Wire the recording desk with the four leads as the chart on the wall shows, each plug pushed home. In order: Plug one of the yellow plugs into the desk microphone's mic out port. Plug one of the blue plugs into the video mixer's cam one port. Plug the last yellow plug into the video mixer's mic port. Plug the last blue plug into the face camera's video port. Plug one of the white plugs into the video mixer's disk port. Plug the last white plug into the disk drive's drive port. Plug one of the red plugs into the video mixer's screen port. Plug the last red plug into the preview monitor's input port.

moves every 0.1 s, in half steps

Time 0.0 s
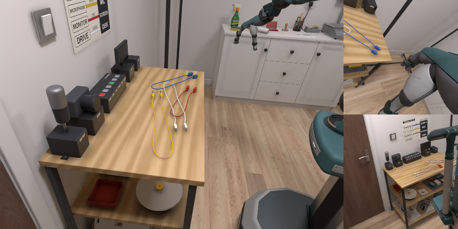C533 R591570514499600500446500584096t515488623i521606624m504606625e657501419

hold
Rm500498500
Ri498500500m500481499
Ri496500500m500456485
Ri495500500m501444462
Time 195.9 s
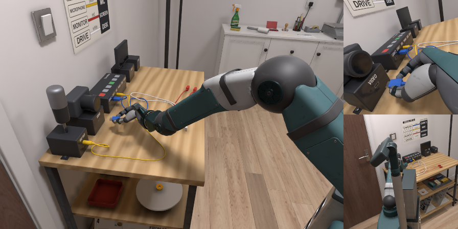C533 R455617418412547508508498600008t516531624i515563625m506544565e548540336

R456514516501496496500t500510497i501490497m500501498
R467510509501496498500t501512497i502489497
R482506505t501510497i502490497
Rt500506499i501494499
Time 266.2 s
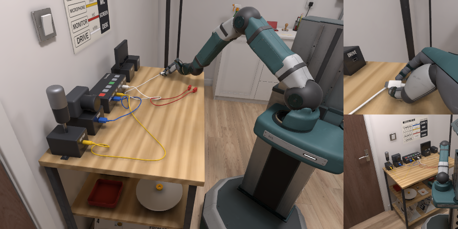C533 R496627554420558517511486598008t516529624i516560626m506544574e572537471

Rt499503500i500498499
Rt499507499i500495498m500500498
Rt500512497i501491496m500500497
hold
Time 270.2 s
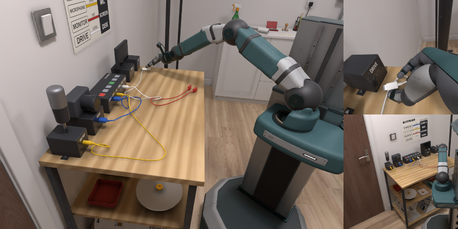C533 R473621561419558505512508599018t515523624i515570625m507543574e565548473

R531508458531488501500
R523506465523492501500
R514504476514494500500
R506502487
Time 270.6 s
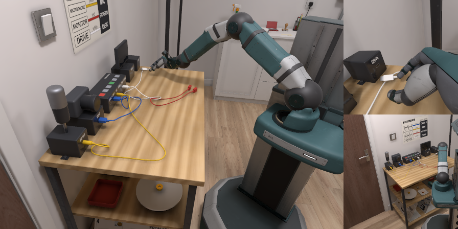C533 R477621555418557510507492599019t515523624i515570625m507543574e567542470

hold
R498502499500500500500
hold
hold
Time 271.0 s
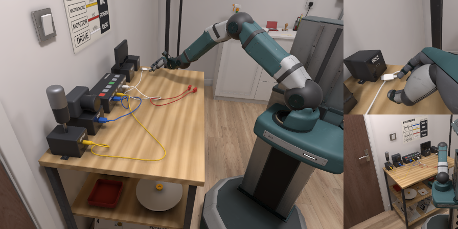C533 R477622555418557510506492599019t515523624i515570625m507543574e567542470

R493498507502496489500
R486496514504490479500
R477494520508486470500
R474494524511482466500
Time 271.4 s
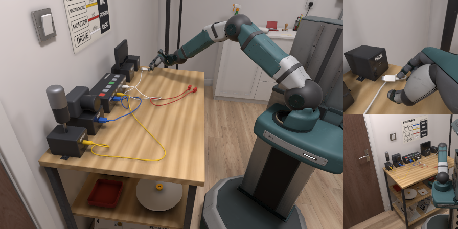C533 R474621558428569507497487599019t515523624i515570625m507543574e566544471

R473494525510480463500
R472496524507480464500
R472496524509478465500
R472498524508478467500
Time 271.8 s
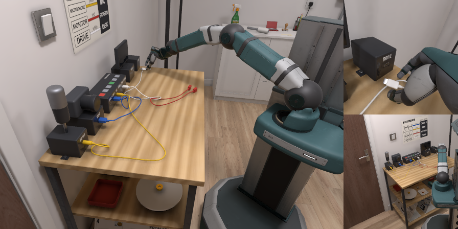C533 R469621563448586502478485596019t515523624i515570625m507543574e563553473

R477506520506480473500
R481518514505486482500
R486524507504492491500
R492524502t500504500i500495500
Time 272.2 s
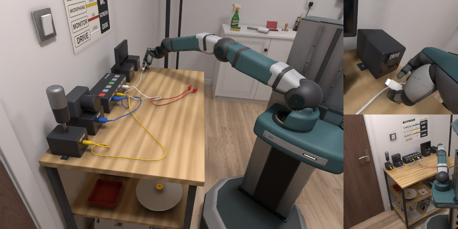C533 R465626566459591500467486593019t515523624i515570625m507543574e559567476

R496516499
Ri500495500
R500504500500500500500t499503501i500495500
Rt499503500i500495500
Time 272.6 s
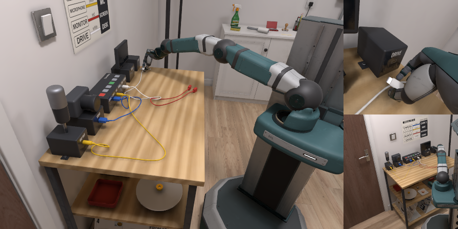C533 R465626565459591500467485593012t516527624i515564626m507543574e559569477

Rt499503500i500495500
Rt499505500i501494500
Ri501494500
Rt499501500i500498499
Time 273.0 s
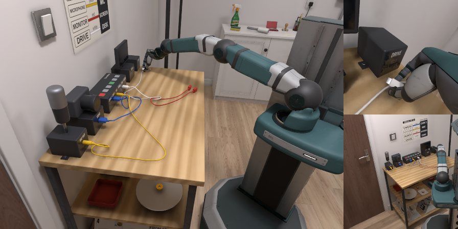C533 R465626565459591500467485593008t516529625i516560626m507543574e559569477

Rt500505498i501494497m500500499
Rt500509497i501491496m500500497
Rt500511497i502490497
Rm500500497
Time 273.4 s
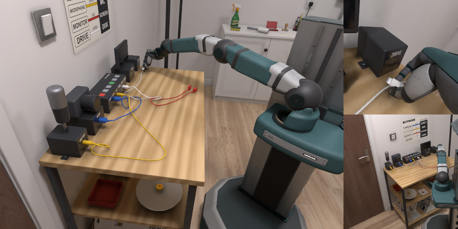C533 R465627565459591500467485593006t516530624i516559625m507543571e559569477

R501502498m500500497
R508502491498500499500i501490497m500500497
R517500485497500498500t500509498m500500497
R523500480497500498500t499506499i501490497m500500497
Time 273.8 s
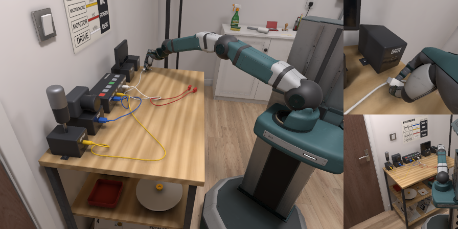C533 R468627563460592499467487593006t516531624i516559626m507544568e559564476

R523500477496500495500t499503499i501493498m500500497
R522500478493498493500t499502499i501495498
R518500481491498489500m500501499
R516498484488498485500
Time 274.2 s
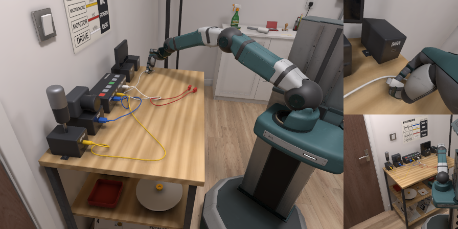C533 R472627559466594494466494594008t515529624i516559625m507544566e561556474

R516498484487498484500t500504499m500500501
R514500486487498484500
R514500486487496484500
R513500487488496485500
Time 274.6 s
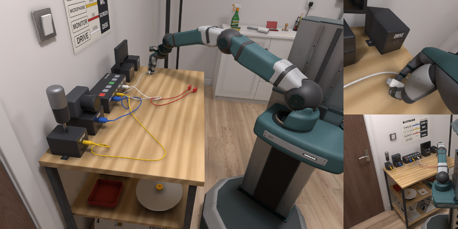C533 R476627555477596484464507593007t515529624i516559625m507544566e561558475

R511498488489498488500t500503499i500497499
R507500493t500501500i500499500
Rt500499500i500501500
Rt500497500i500503500
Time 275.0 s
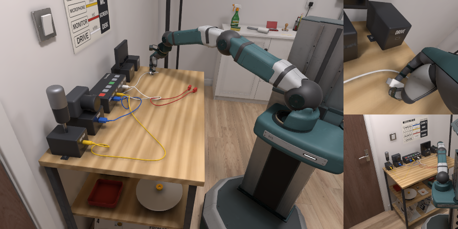C533 R477627554481596480464512592009t515528624i516560625m507544566e561559475

Rt500495500i500505500
Rt500492500i499511500m500500502
Rt500496500i499513500
Rt500499500i499512500
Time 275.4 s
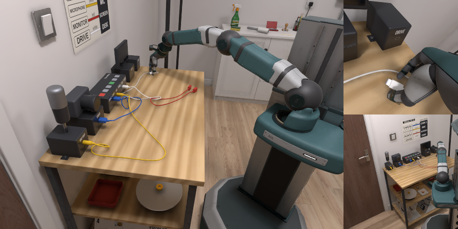C533 R477627554481596480464512592020t515522624i515569625m507544568e561559475

R500498500i499509500m499500502
R503482499m499500506
R508464498501502503500
R521460487504510512500i500497500m500500504
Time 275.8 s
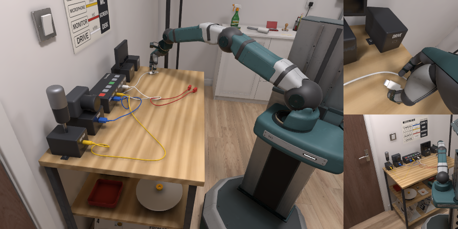C533 R478622554479596481465511593022t515523624i515576625m506544573e561556474

R534466475507518522500i501495500
R541472467507520526500
R539480471506516523500
R529488478505512518500
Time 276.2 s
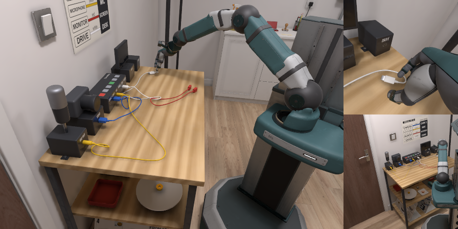C533 R485617548461591490476500597020t515523624i516571625m506543574e569536467

R515494488
R505498496501502503500
hold
hold
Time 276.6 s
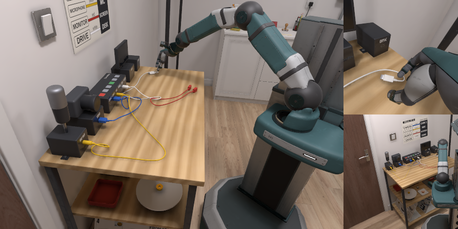C533 R486616547458590491478499598020t515523624i516571625m506543574e571532465

R491504506508492498500t500499500i500501500
R481510514518484495500t500503500i500497500m500500499
R475516519526478493500t500502500m500500501
R474518521529476493500i500498500m500501500
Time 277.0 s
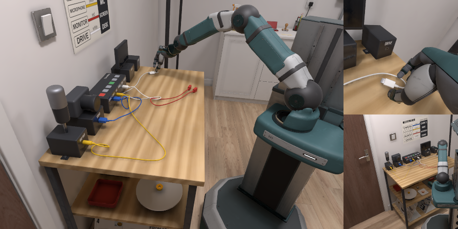C533 R482619550462592499466486593017t515524624i516569625m506543574e569535467

R475524519526480493500m500500501
R478530514519486496500t500503500i500498500m500500499
R486532507t500501500i500499500m500500501
R492528502503498499500t500503500i500498500m500500499
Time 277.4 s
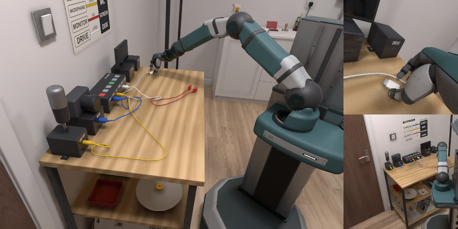C533 R479625553464593507457478588015t515526624i516568625m506544574e566542469

R497516501t500503500i500497500m500500501
Ri499497500
Rt499503500i499497500
Rt499503500i499497500
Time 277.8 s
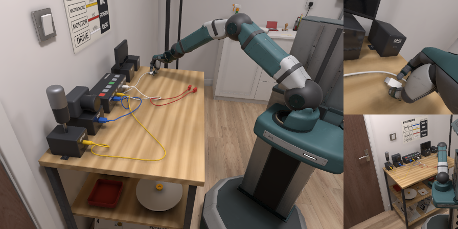C533 R478626553464593507457478588010t515529624i515566625m506543574e566543470

Rt500503500i500496500
Rt500503500i500496500
Rt500498500i500496500
Ri501496500
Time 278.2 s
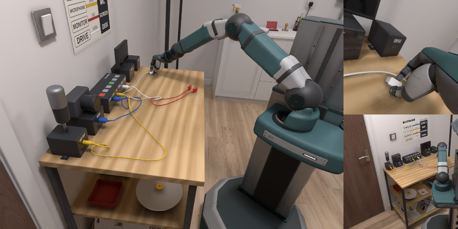C533 R478626553464593507457478588007t515531624i515562625m506543575e566543470

Rt500501500i500499500
Rt501506499i501497499m500500498
Rt501510498i501493498m500500497
Rt501510497i501491497
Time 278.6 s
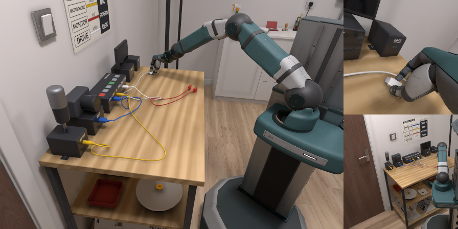C533 R478626553464593507457478588004t515533624i516560625m506544573e566543470

Ri501491497m500500497
Rt500509498m500500497
Rt500508498m500500497
Rt499503500i500498500m500500497
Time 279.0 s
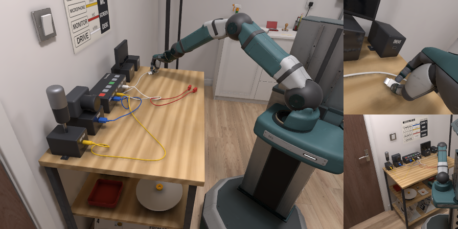C533 R478626553464593507457477588000t516537623i516556624m506544569e566543470

R500504500498500499500t500502500i500499500m500500497
R498502503490502493500i500498500m500500497
R497502505480504487500t500503499i501496499
R496502507477504484500m500500498
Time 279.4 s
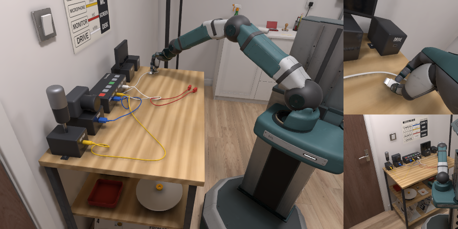C533 R478626554470595498458488590000t516537623i516557625m507544566e565545470

R496502507477504484500t499501500i500498500m500500499
R498502503485504490500i500499500m500500501
R499504502
R500504500t500499500i500500499m500500502
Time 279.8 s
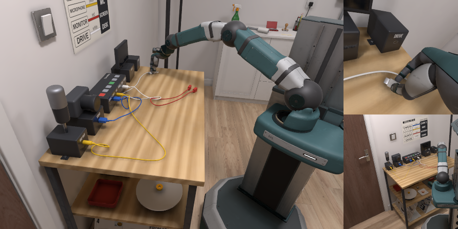C533 R478626554476596490459499591000t516537623i516558625m507544567e563550472

R500508500t500497501i500502500m500500505
R500510500t499495501i499503500
R500510500t499495501m500501504
R500514500t499494501m500500502
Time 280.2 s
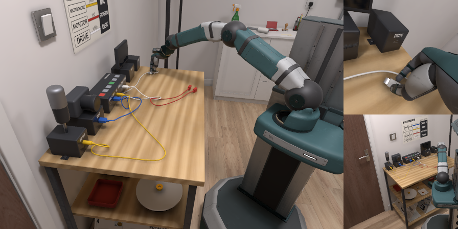C533 R478626554475596490459499591003t516535624i515561625m507544572e563550473

Rm500500502
R500514500t499496501
Rt498498501m500500502
Rt499500500
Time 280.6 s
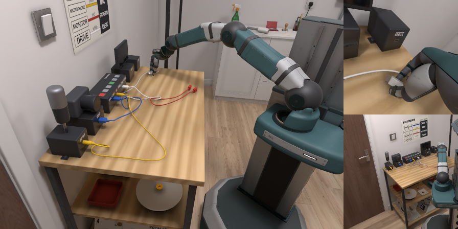C533 R478627554476596490459499591007t516531625i515561625m507544574e563551473

hold
Rt499500500
Rt499501500
hold
R499500502t499499500i500502500
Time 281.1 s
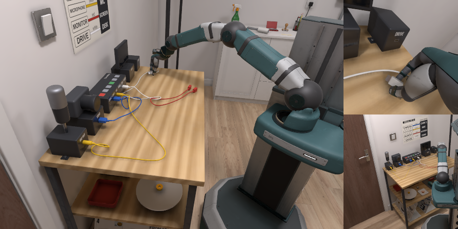C533 R478627554476597490459499591007t516531625i515561625m507544574e563551473

R496492502t500495500i500506500
R496486507t500493500i500509500
R494484508
R495490511t500496500
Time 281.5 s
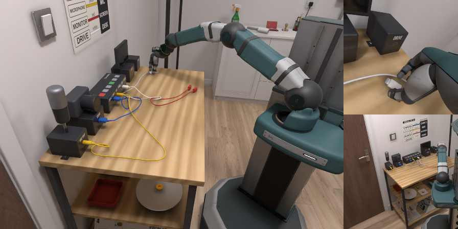C533 R477625555476597490459499591017t515525625i515570625m507544574e563551473

R494496513
R494498516
R494498516
R493502514500502500500
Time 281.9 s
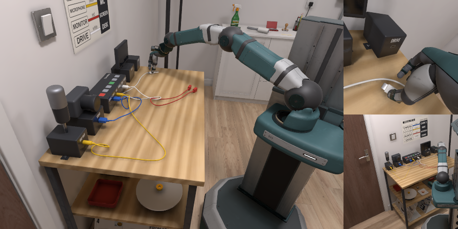C533 R476624558476597491460499591019t515524625i515570625m507544574e562556474

R494500513
R496494509
R499484504
R512476489
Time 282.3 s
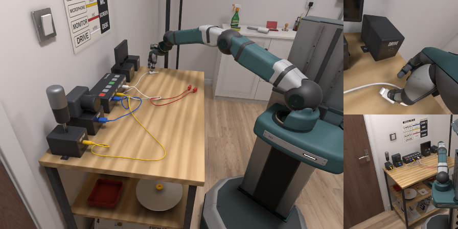C533 R475623560476597490460499592019t515523625i515570625m507544574e561559475

R525470473
R536468457
R542472451
R535478458
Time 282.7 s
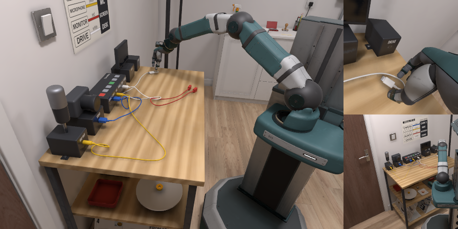C533 R483616551475596491460498592019t515523625i515570625m507544574e567542470

R524484471
R513494484
hold
hold
hold
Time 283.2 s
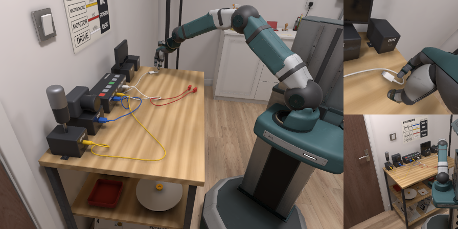C533 R485615548475596491460499592019t515523625i515570625m507544574e569536467

R489508509499502502500t500503500i500496500
R478520519t500506499i500497500
R469532528498504503500t500503500i500497500
R468534529498506503500t500504499i500498499
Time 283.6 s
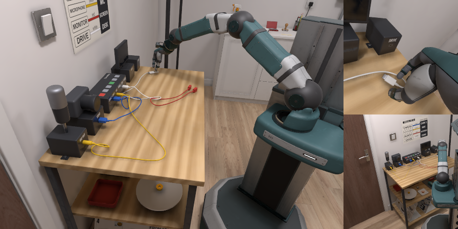C533 R481619552474596490462499592014t515527624i516568625m507544574e566542470

R479534520499504504500t500499500i500501500
R491532511501502503500t500503499i500497499m500500499
R498528503t500506499i500494499m500500497
R499522502t500503501i500498501m499500500
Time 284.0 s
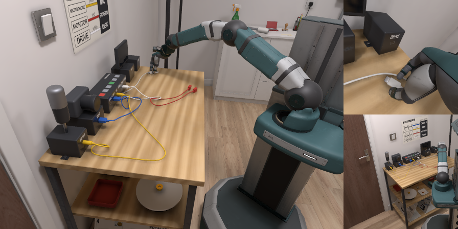C533 R478626555472596490463499593010t515530623i516565624m507544573e564550473

R499514502i500499501
R501504503t500501501i500499501
R499502504t500504500i500495500m500500501
R498504503498500499500t500505500
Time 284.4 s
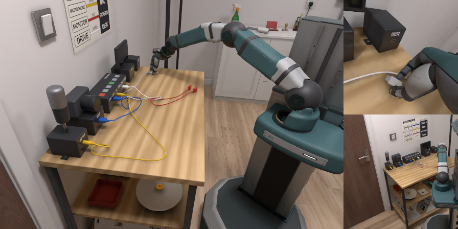C533 R478627555472596490463499593007t516531625i516563626m506544574e563551473

R499504502t500501500i500499500
Rt500505498i500496498m500500499
R499504502497500498500t500509497i501492497m500500497
R499506502495500497500t500511496i501489496
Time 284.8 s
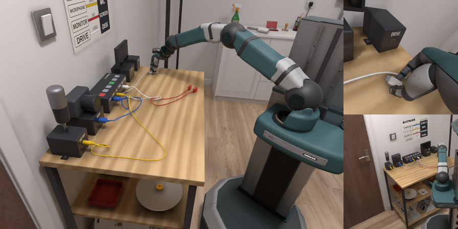C533 R478627555473596488464501593005t516533624i515562625m506544573e563552473

Rm500500497
R500504500498500499500m500500497
Rm500500497
Rm500500497
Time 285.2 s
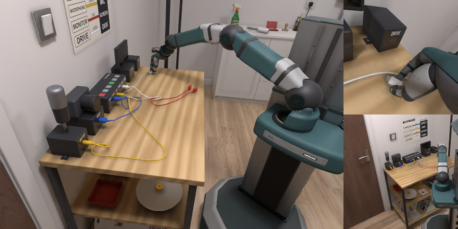C533 R478627556474596487464503593005t515533624i515561625m506544569e562554474

hold
Rm500500497
R503504499t501509498i501492498m500500497
R507504497498508506500t501507498i501494498m500500497
R514506493497516515500t501506499i501495499m500500497
